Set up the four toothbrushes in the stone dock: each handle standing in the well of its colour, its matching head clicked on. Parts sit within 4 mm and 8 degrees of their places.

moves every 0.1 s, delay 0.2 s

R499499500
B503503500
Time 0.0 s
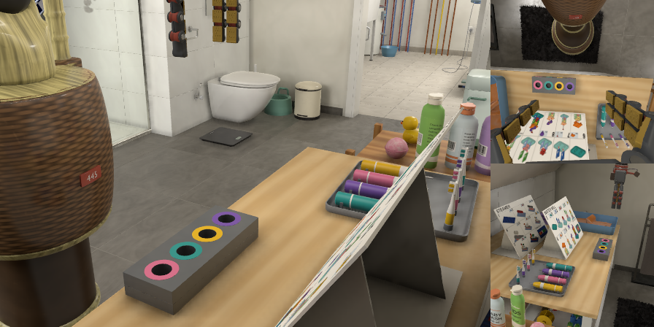C522 R485531444501600500542500591132e407405486

B510510500
R500498500 B519520500
B528528500
B534535501
B537538501
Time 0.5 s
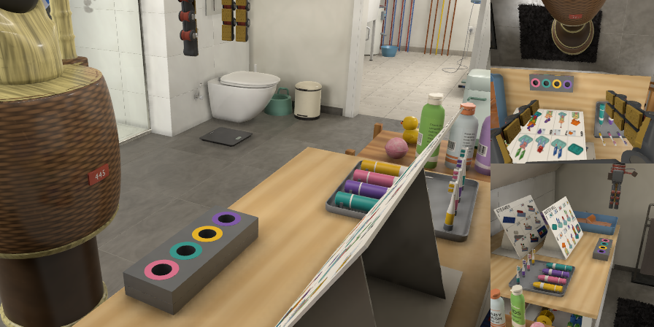C522 R491531446501600500542500591132e413405488

B536537501
B532532500
B525525500
B516516500
hold
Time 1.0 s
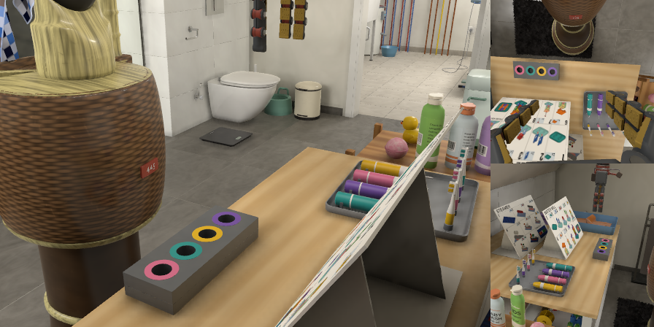C522 R517531457500600499542500591132e438405498

hold
hold
hold
hold
hold
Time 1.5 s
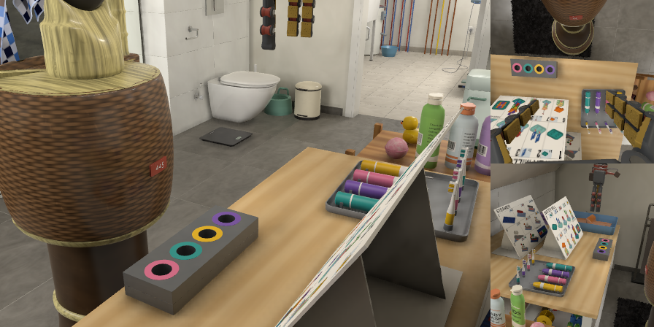C522 R517531457501600500542500591132e440405499

R499499500
hold
hold
hold
R501499500500497500460
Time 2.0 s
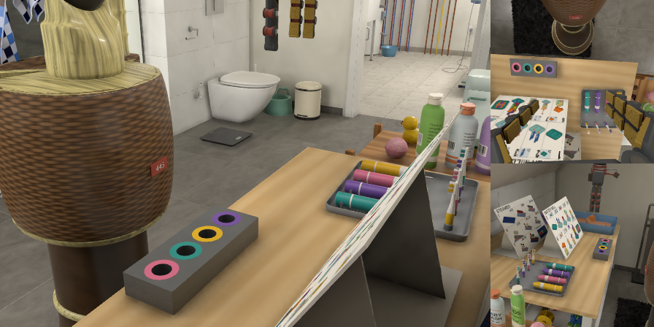C522 R518531457501600500542500591132e440405499

R504499502500493500460
R510499505500482500460
R517498508500470500500
R527499512500457500500
R534500516501449500460
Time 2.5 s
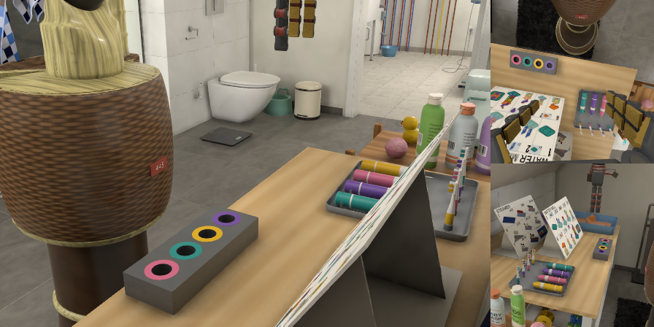C522 R522531459500600499519500598129e443406498

R538507518501445500460
R539514518501444499460
R539526518501443499460
R539534518501443499460
R538540518501443499460
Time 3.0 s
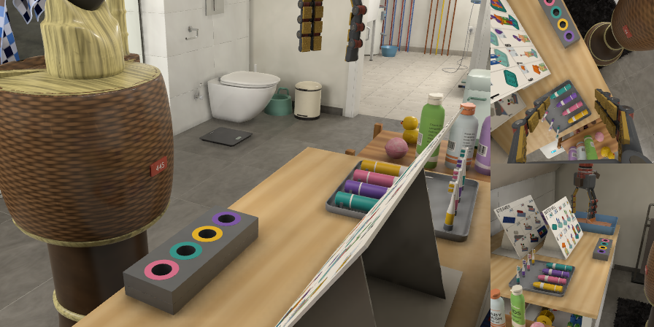C522 R542537467500600500431500573087e459412497

R538541518501443498461
R538540518501443498500
R538540518501443498500
R538540517500444499500
R537541517500444499500
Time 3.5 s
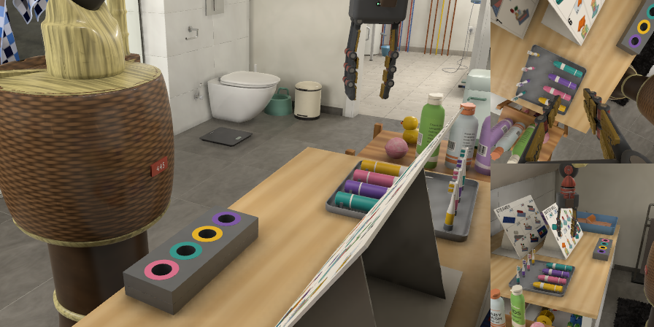C522 R562558477499600500402499481041e481426496

R533541515501449498500
R527541512501455498500
R517540508501469498500
R509538504500481499500
R503531501500492499500
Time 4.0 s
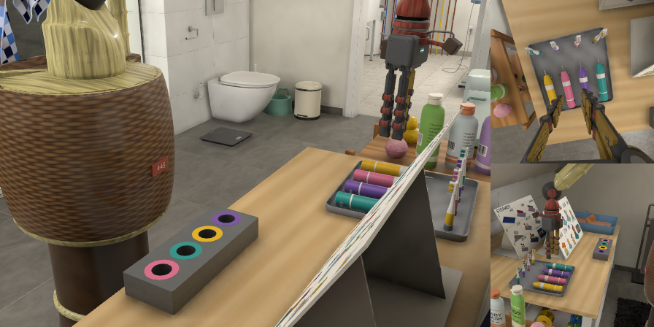C522 R578579484499600500447499415039e498443498

R500522499
R499510499
R497503499
hold
hold
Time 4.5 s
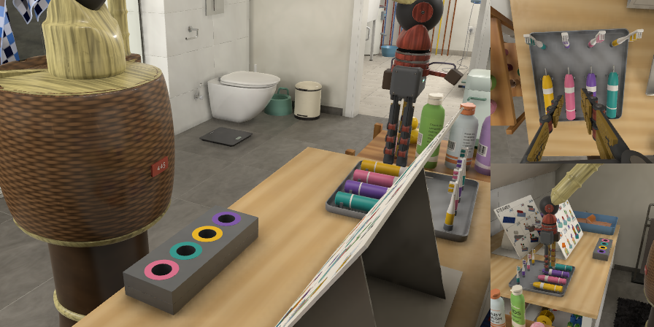C522 R580590484499600500453499412039e503450498

hold
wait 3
R498497499
hold
R498497499
hold
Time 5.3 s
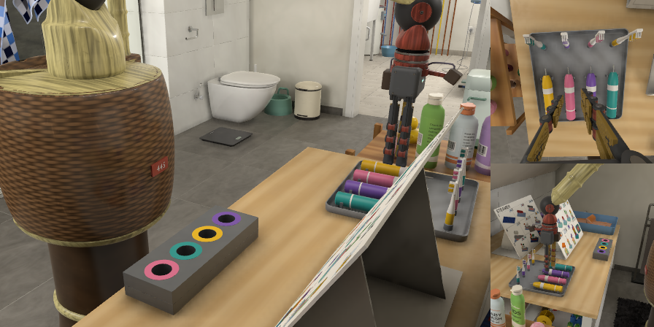C522 R579590484500600500453500412039e502449497

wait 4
R500501503
R500506507501500499500
R500517506
R499526503
R499530500
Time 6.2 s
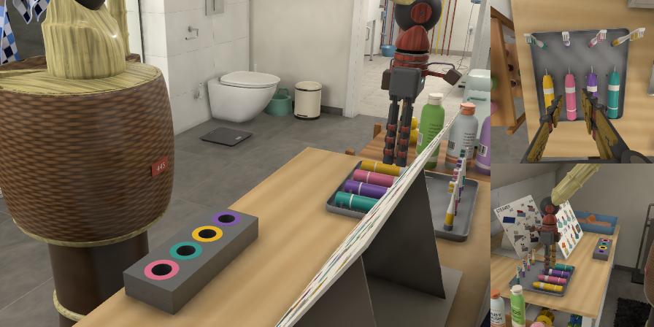C522 R580591486500600500453500412039e504451498

R499528500
R499518500
R498509500500500499477
hold
hold
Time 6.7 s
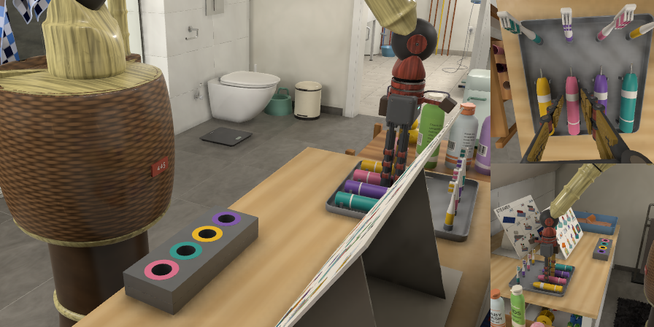C522 R580605486500600500453500412039e508459497

hold
hold
hold
hold
hold
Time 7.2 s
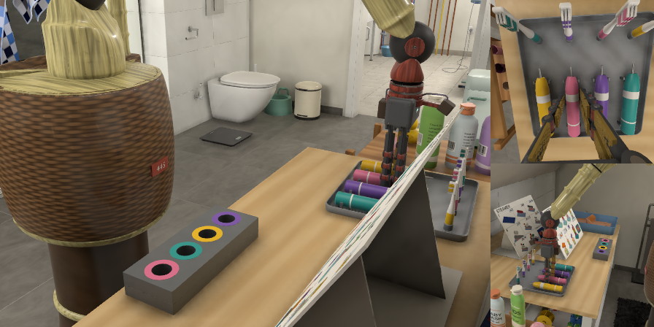C522 R580605486501600500453501412030e508459497

hold
hold
hold
R499494500
R499487500
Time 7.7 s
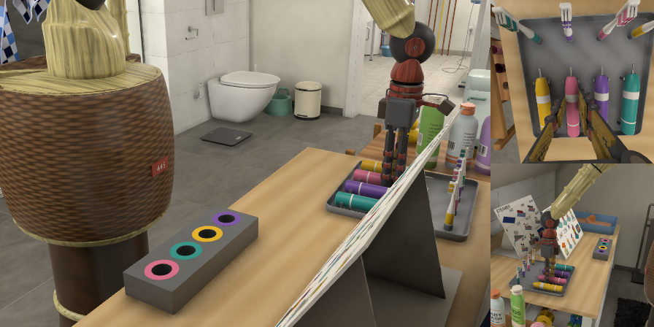C522 R580605486501600500453501412026e508459497

R499472499
R497457498
R493444495498501499500
R486440489495503498500
R474443479491506496500
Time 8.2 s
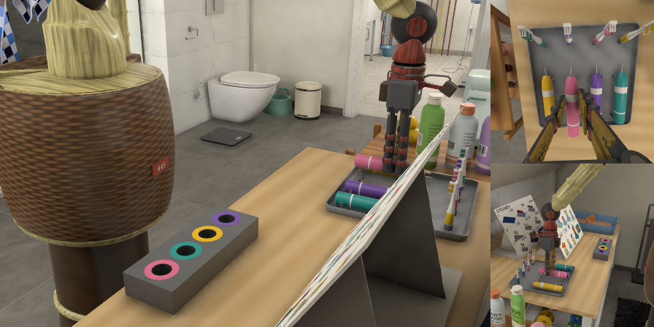C522 R579590485502600499452500412026e502449498

R462450469487508494500
R452465461483511492500
R447480458480513490500
R447492458479513490500
R449496460479512490500
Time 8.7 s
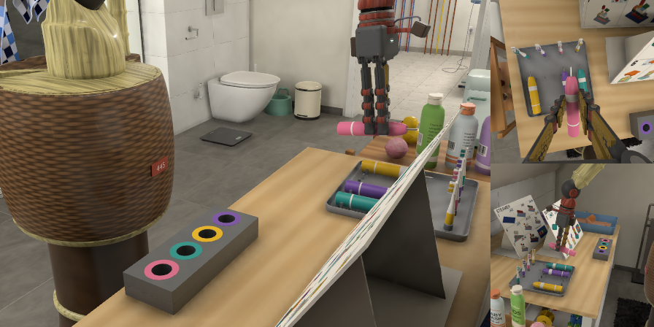C522 R563570472511597479441490420026e484430500

R448498459478513490500
R445498457478514489500
R442497455477515488500
R441497454476515487500
R441498454476515487500
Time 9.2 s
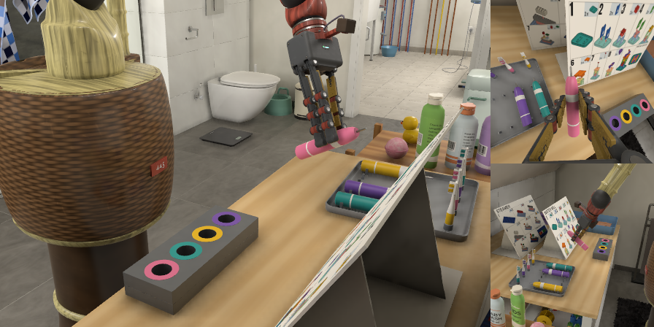C522 R533569449519578440420477445026e462429503

R442498454476514488500
R442497454477514488500
R441497455477515488500
R441497455476515487500e514534482
R441497456476515487500e526536473
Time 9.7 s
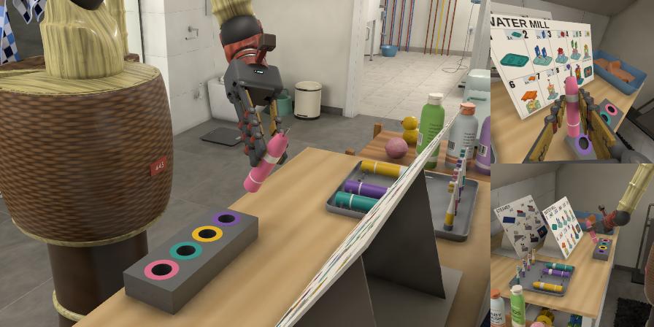C522 R504568427514544411405480475026e454442500

R442498457477514488500
R444497458478514489500
R450499464482512491500e514537464
R459501473486509493500e517530464
R474508483491506495500e521526469
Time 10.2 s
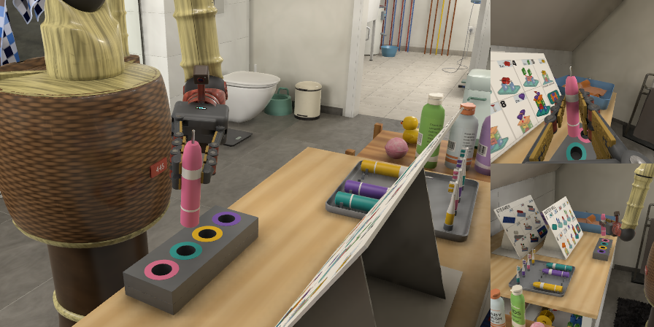C522 R479567407498511401400494501026e461457489

R486518492495503497500e520528477
R495520498
R497516501
R498507501
hold
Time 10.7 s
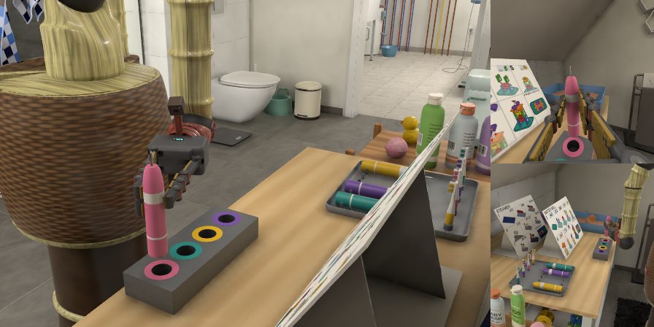C522 R470575401492500400400500508026e469471475

R499499500
hold
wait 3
R500499501
hold
hold
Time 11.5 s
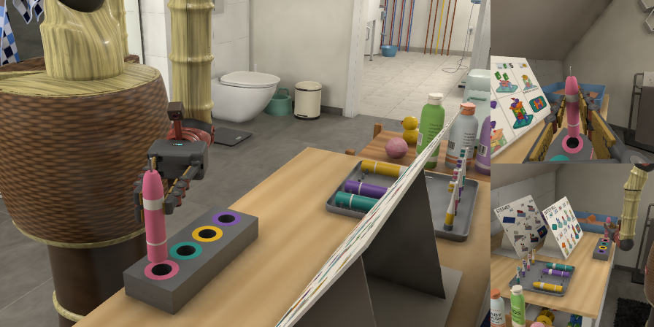C522 R470576401492500400400500508026e469472475

hold
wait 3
R500500502
R501503504499500500500
R501508504
R500512502
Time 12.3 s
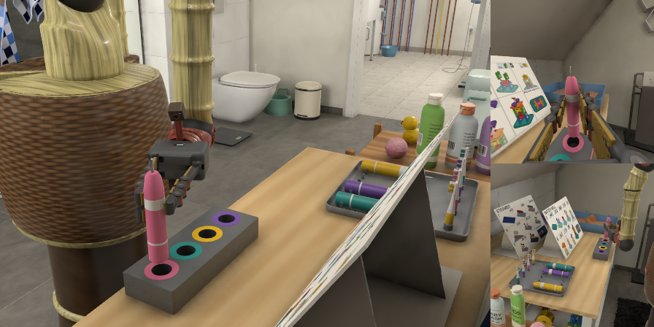C522 R470576402492500400400500508026e469473475

R500514500e511516494
R499515500
R499514501e513516492
R498513501
R499508501
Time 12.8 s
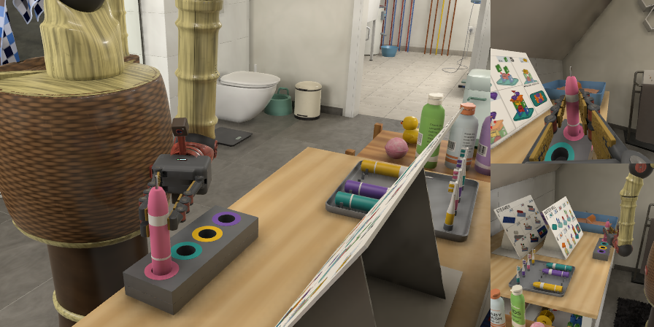C522 R471584402491499400400500509026e473479473

hold
R499499501
hold
R499499500
hold
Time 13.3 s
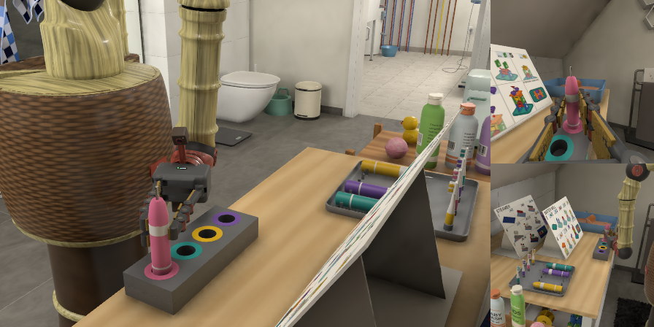C522 R471587402492499400400500508026e476484472

hold
R499499500500500499515
hold
hold
hold
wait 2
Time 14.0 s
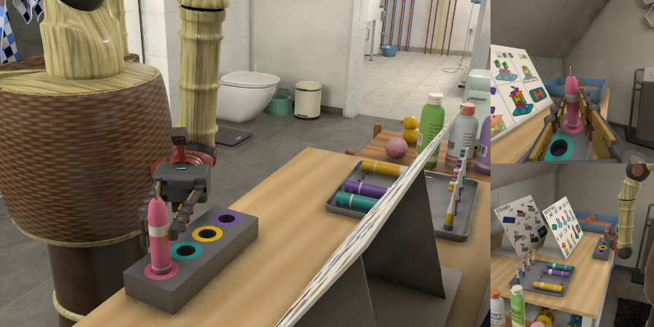C522 R471587402492499400400501508033e476484472

hold
hold
R499496504
R500492509
R502480519
R506466530
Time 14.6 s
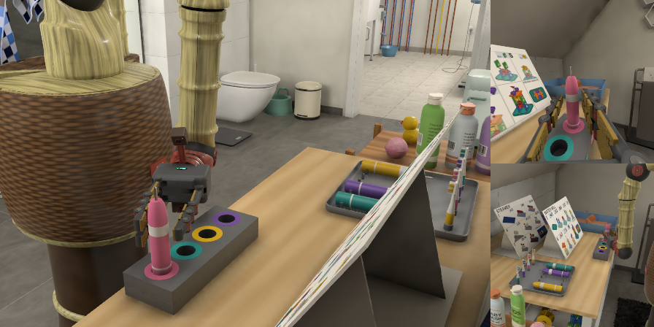C522 R471586403492499400400501508042e476482473

R514457533501499502500
R525458529504497504500
R539469524510494506497
R552484525517491510500
R561495527524486514500
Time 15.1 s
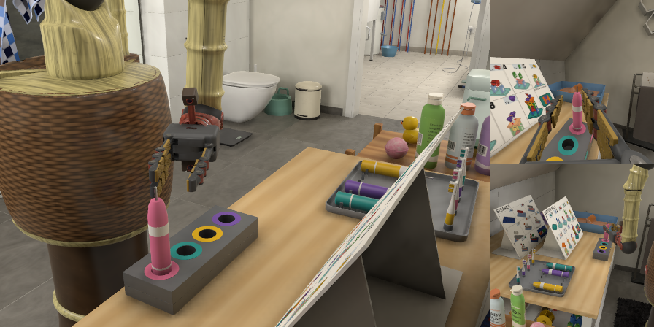C522 R479570417495504400400497505042e476461490

R565500530529483516500
R565501531532481518500
R565501532533480519500
R562500531533480518500
R557500529530482516500
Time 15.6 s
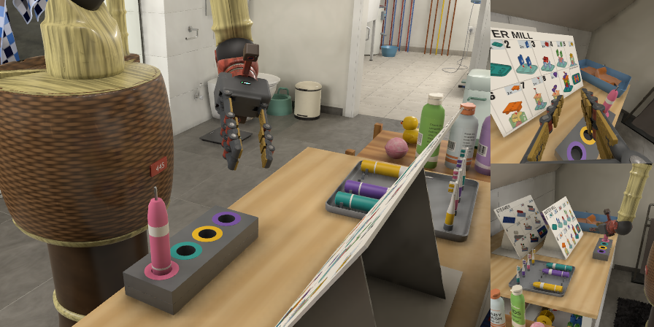C522 R509569431512547413407476474039e468435499

R552500526528483514500
R546500523524485512500
R540499519521488510500
R534501517518489509500
R533502516518489508500
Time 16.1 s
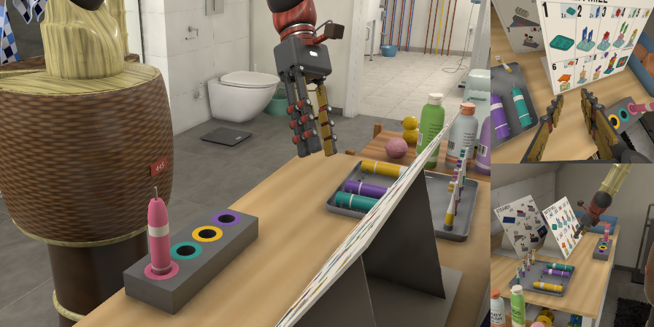C522 R534569443515582445424474440039e470424497

R534508517518489509500
R536513517518489509500
R537518518518489509500
R535526518517490508500
R531534517516491507500
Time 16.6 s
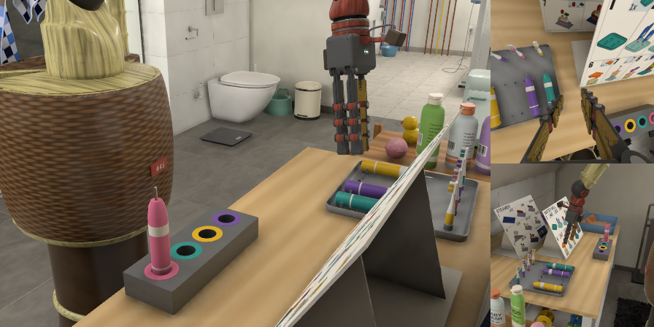C522 R553574453506597477442485420039e486428489

R521538512512493505500
R510536505507496502500
R502527501
R498516500
R499506499
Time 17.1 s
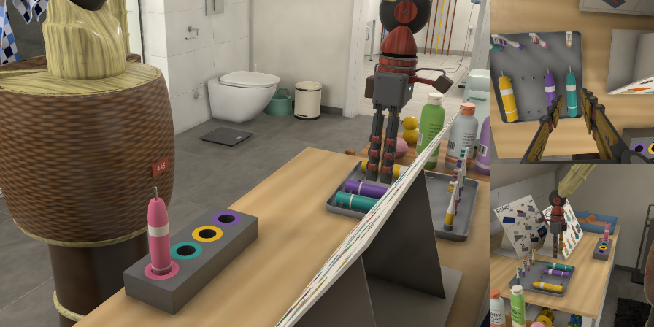C522 R565589459498600496452496412039e499443484

hold
hold
hold
R499498500
hold
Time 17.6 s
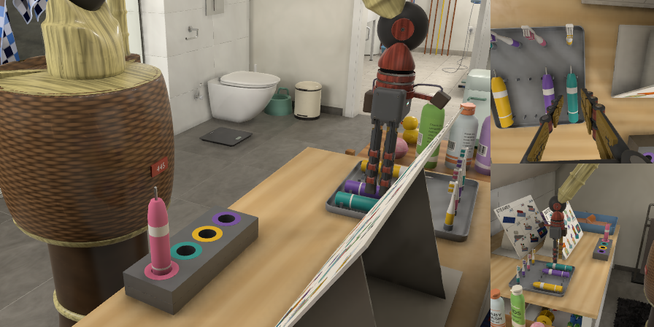C522 R565594459498600497453497412039e501446483

hold
hold
hold
R499498499
hold
R498498499
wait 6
R500502499
R501507499
R500516499
